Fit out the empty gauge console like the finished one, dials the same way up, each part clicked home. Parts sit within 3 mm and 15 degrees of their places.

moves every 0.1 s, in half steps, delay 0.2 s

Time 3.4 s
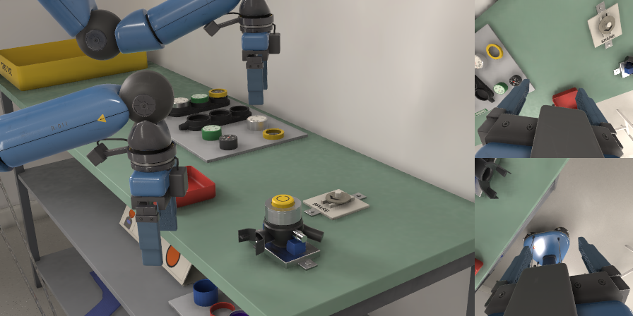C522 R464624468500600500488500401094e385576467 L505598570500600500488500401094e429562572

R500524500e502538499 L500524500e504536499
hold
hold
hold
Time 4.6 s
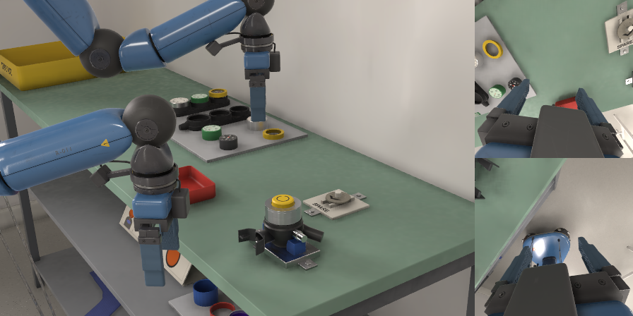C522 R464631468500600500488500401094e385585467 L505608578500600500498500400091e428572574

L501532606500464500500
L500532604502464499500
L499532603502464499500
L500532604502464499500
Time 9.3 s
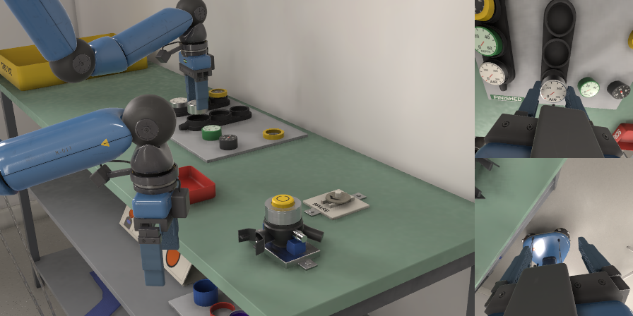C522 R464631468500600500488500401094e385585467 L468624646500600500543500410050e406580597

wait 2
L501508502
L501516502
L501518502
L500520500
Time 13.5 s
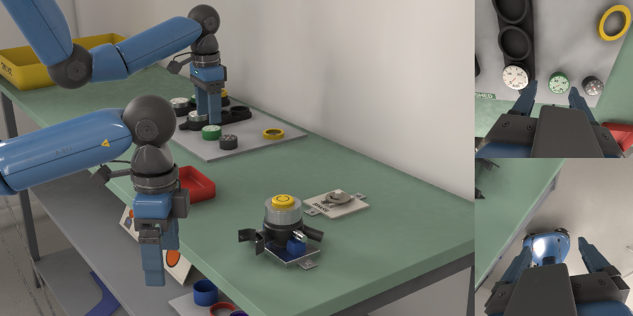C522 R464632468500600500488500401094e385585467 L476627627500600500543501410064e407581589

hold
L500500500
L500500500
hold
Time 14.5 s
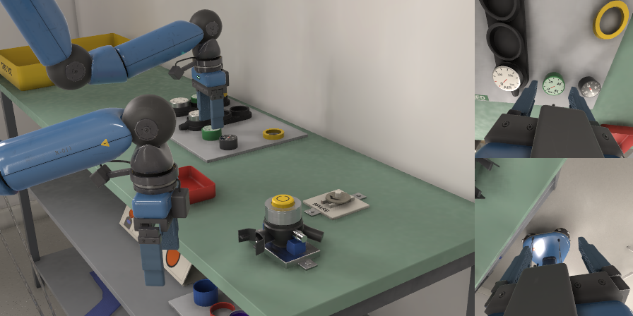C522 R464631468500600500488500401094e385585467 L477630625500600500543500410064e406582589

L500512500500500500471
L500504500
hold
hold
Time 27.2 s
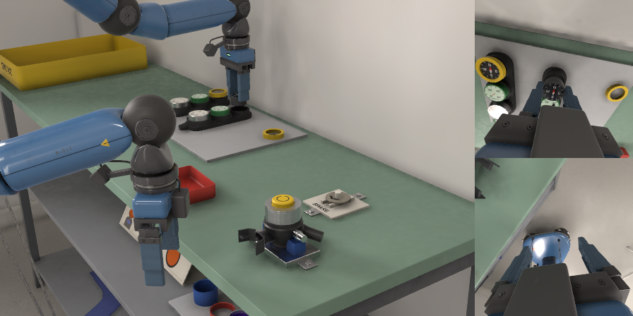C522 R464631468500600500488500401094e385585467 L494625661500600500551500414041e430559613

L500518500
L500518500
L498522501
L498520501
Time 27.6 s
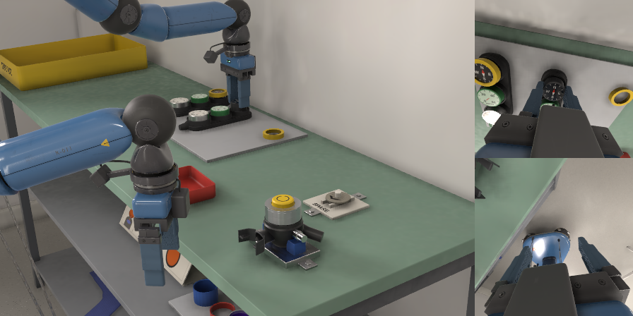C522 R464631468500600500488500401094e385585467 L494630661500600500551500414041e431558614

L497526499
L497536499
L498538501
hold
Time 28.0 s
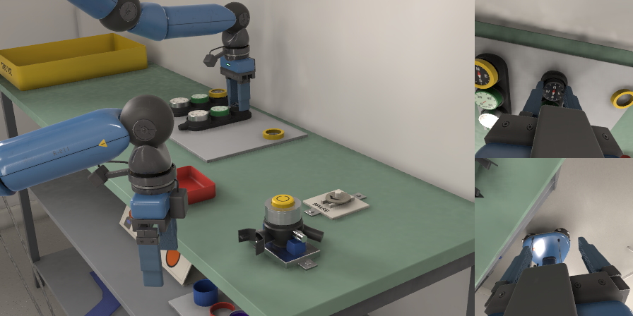C522 R463631468500600500488500401094e385585467 L494631661501600501551500414041e431557614

L498526501
L498512501
L498500501
L500492500
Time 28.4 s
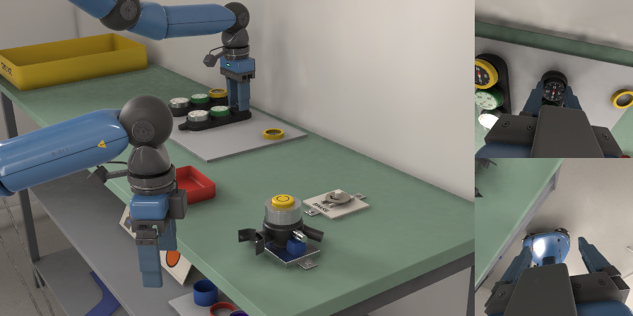C522 R463632468500600500488500401094e385585467 L494631661501600500551500414041e432557615

L500488500500500500500
hold
hold
hold
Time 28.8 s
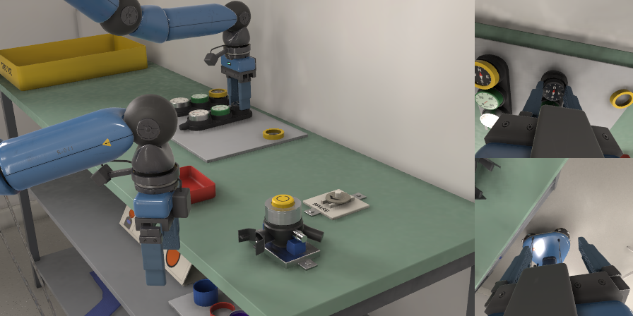C522 R464631469500600500488500401094e385586467 L494630662501600500551500414041e430559614

hold
hold
L500502500
L497506499500500500514
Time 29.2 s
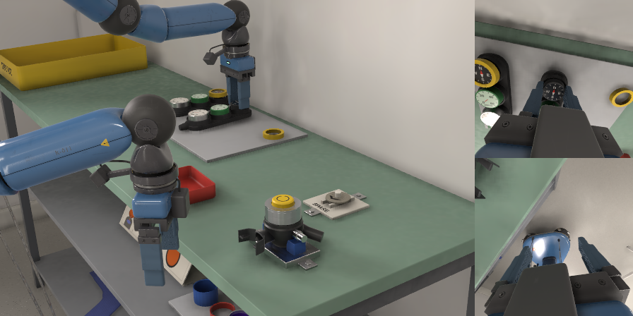C522 R464631468500600500488500401094e385585467 L494630661501600500551500414041e430559614

L497506499
hold
hold
hold
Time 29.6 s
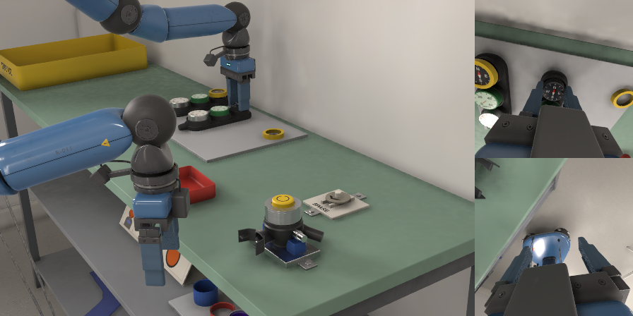C522 R464631468500600500488500401094e385585467 L494631661500600500551500414041e431558614

hold
L500498500
L500488500
L501476497500500500512
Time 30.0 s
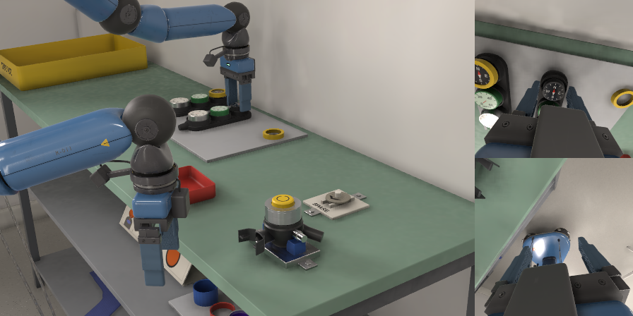C522 R464631468500600500488500401094e385585467 L494631661500600500551500414055e431558614

L505474490
L511478479
L520486461
L530496442
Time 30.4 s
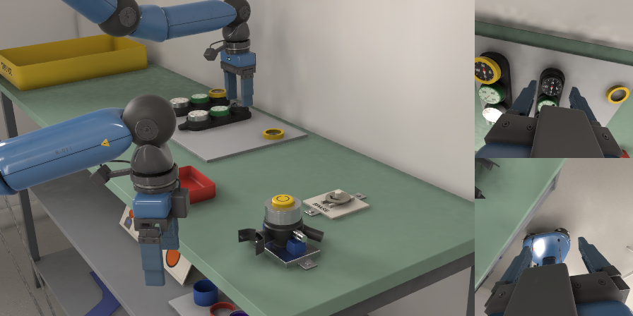C522 R464631468500600500488500401094e385585467 L495627660500600500551500414067e430559613

L539500426
L544500418
L545500415
L544500416
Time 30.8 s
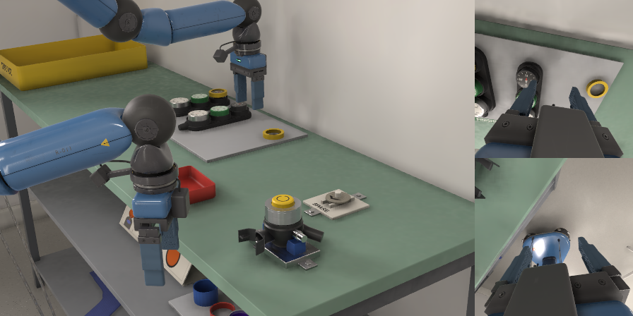C522 R464631468500600500488500401094e385585467 L502625646500600500551500414067e432561607

L540502423
L533504434
L523506453
L513506472
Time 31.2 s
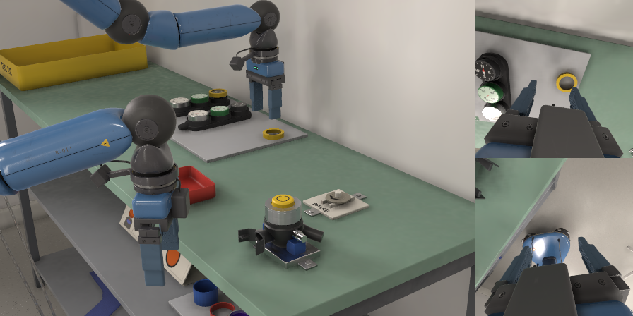C522 R464631468500600500488500401094e385585467 L511626628500600500551500414067e437561599

hold
L502502499
hold
hold
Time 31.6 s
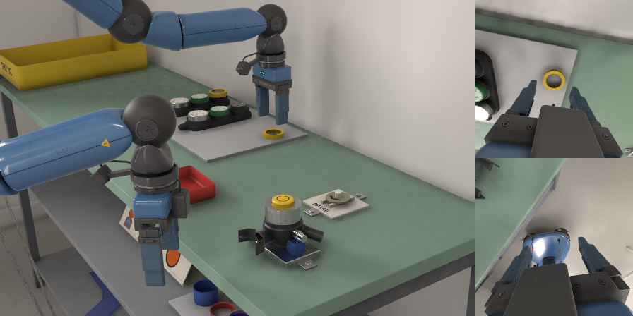C522 R464632468500600500488500401094e385585467 L514627623500600500551500414067e439560596

hold
L500512500
L500528500
L501536502
L501536502
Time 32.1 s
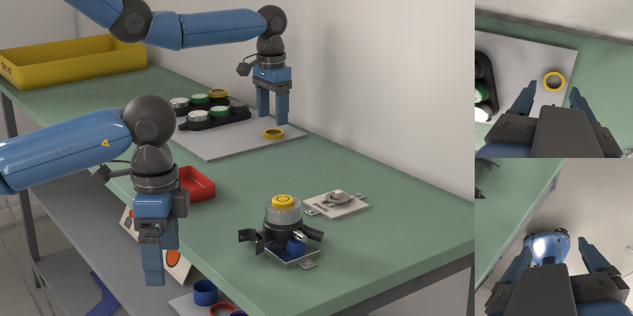C522 R464631468500600500488500401094e385585467 L514628623500600500551500414067e439559596

L500528500
L500518500500500500472
hold
hold
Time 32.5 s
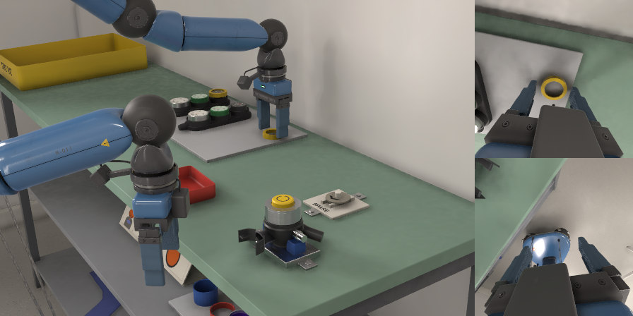C522 R464631468500600500488500401094e385585467 L514635623500600500551500414067e441557597

hold
hold
hold
hold
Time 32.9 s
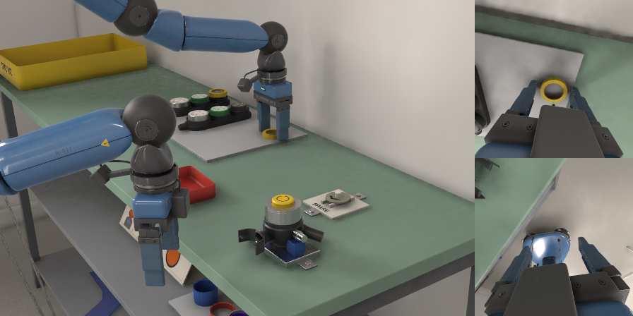C522 R464631468500600500488500401094e385585467 L514637623500600500551500414067e442556597

L499500498
L499498498
L500484500
L499468503
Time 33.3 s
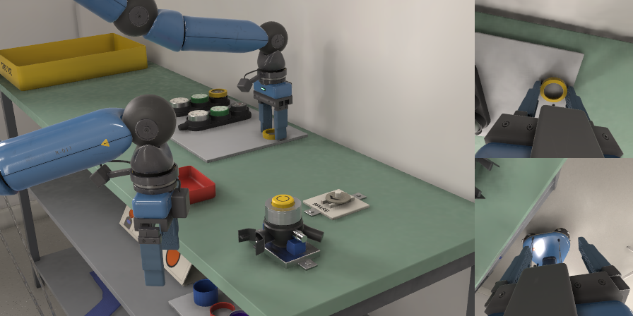C522 R464631468500600500488500401094e385585467 L514637623500600500551500414051e442556597

L496458506
L493456511
L483462530
L474472550
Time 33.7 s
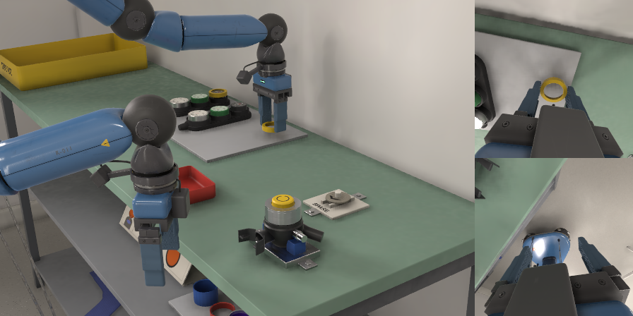C522 R464632468500600500488500401094e385585467 L514631624500600500551500414051e440559597

L462484570
L455496585
L450500591
L450500591
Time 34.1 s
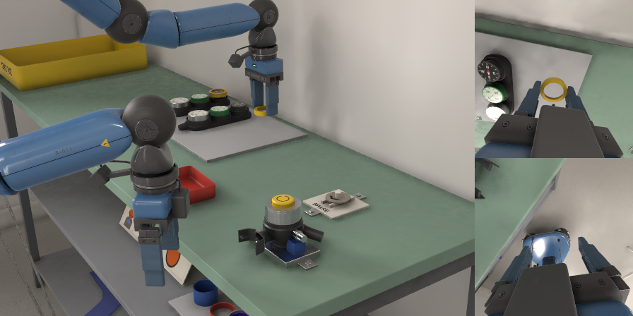C522 R464632468500600500488500401094e385585467 L508625634500600500551500414051e436561601

L456500582
L462502570
L473504548
L485504529
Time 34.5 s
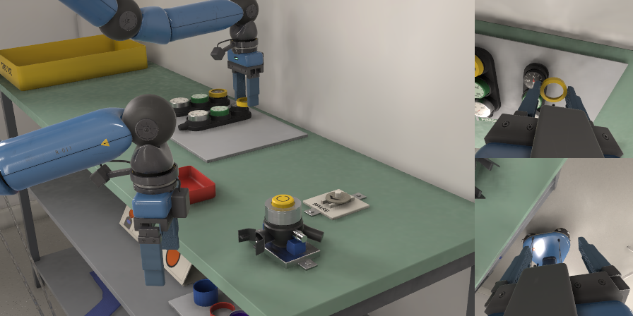C522 R464631469500600500488500401094e385585467 L498625654500600499551499414051e431560610

L495500515
L499500503
L499502498
hold
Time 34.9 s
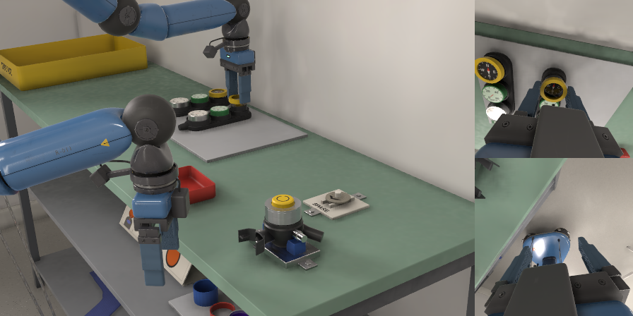C522 R464631468500600500488500401094e385585467 L494626661500600500551500414051e430559613

hold
hold
L500504500
L500508500
L500512500
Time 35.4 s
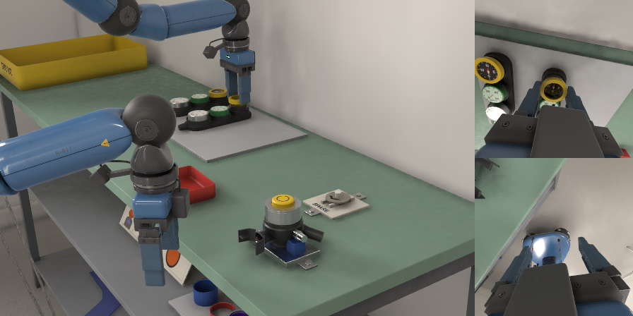C522 R464631468500600500488500401094e385585467 L494626661500600500551500414051e430559613

L500514500
L500520500
L500522500
L497528499
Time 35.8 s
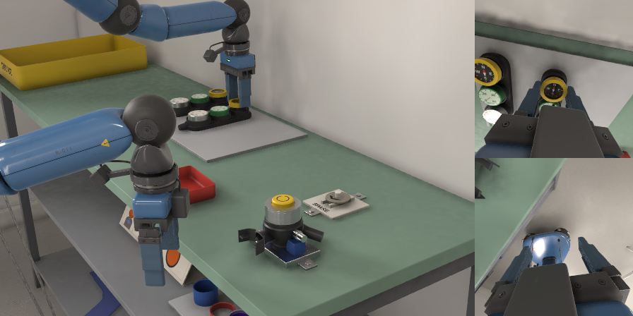C522 R464631468500600500488500401094e385585467 L494629661500600500551500414051e430558614

L497536499
L497540499
L500538500
L498526501
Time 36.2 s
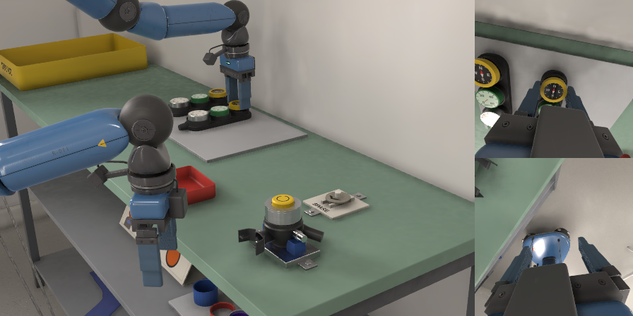C522 R463631468500600500488500401094e385585467 L494630661501600501551500414051e431557614

L498512501
L497500499
L499492498
L500490500
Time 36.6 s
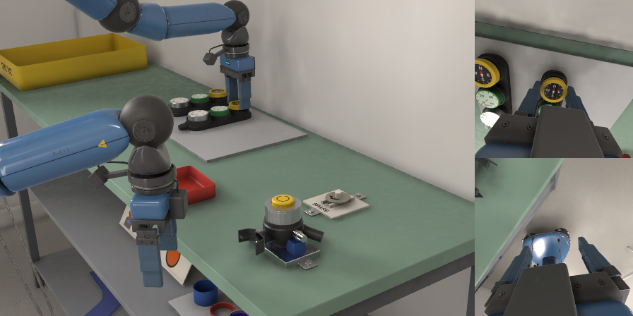C522 R463632468500600500488500401094e385586467 L494630661501600500551500414051e431558614

L500488500
L497490499
hold
hold
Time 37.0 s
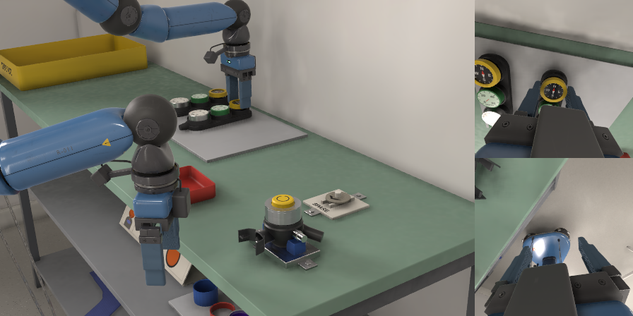C522 R464631469500600500488500401094e385586467 L494629661500600500551500414051e430559614

hold
L500506500
L500510500500500500513
hold
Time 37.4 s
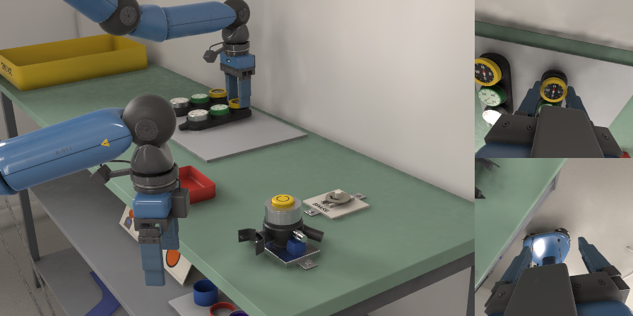C522 R464631468500600500488500401094e385585467 L494629661500600500551500414051e430559614

L497502499
hold
L500498500
L500484500
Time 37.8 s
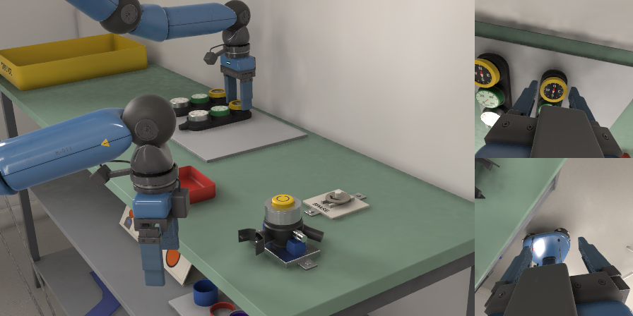C522 R464631468500600500488500401094e385585467 L494630661500600500551500414064e431558614

L499470498
L500462487
L499456473
L498456449
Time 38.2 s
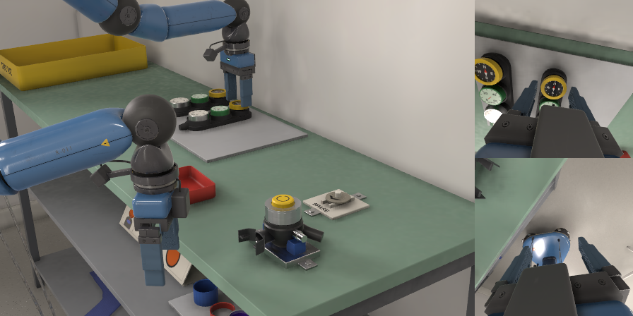C522 R464631468500600500488500401094e385585467 L494627661500600500551500414064e430559613

L499460428500500500530
L500468408
L498476396
L499486392
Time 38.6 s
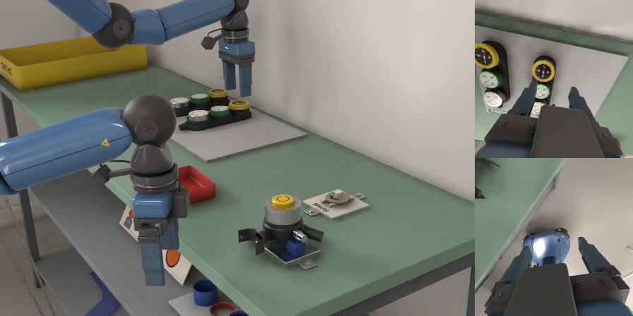C522 R464631468500600500488500401094e385585467 L494617651501600500551500414064e427565607

L499496394
L499500404
L499500417
L500500442
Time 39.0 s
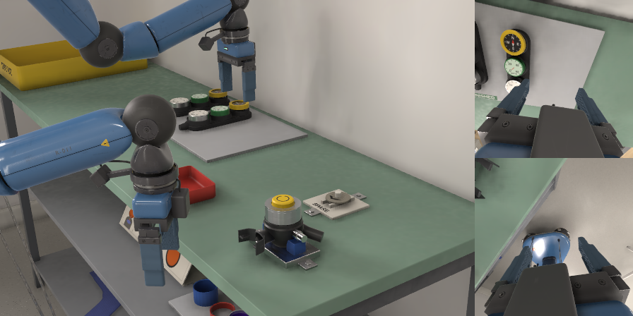C522 R464631468500600500488500401094e385585467 L494614628501600501551500414094e422573595

L498502467
L499502485
L500500496
hold
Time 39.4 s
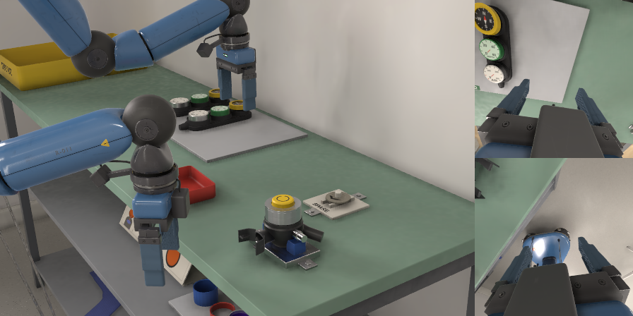C522 R464631468500600500488500401094e385585467 L493614614500600500551500414094e420576589

hold
hold
hold
hold
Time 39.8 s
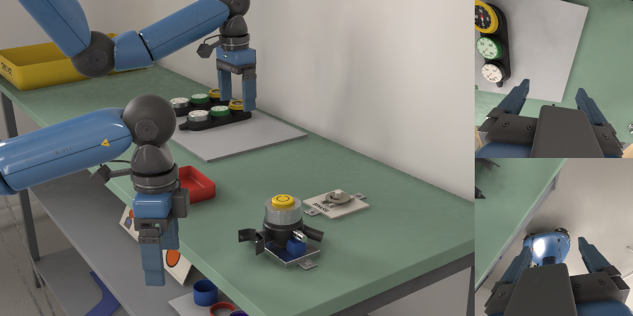C522 R464631468500600500488500401094e385585467 L493614614500600500551500414094e420576588

hold
hold
hold
hold
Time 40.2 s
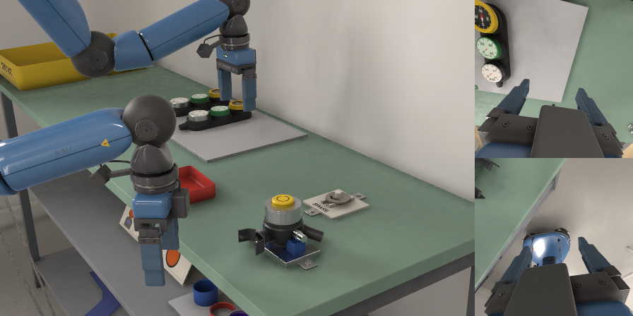C522 R464631468500600500488500401094e385585467 L493614614500600500551500414094e420576588

done
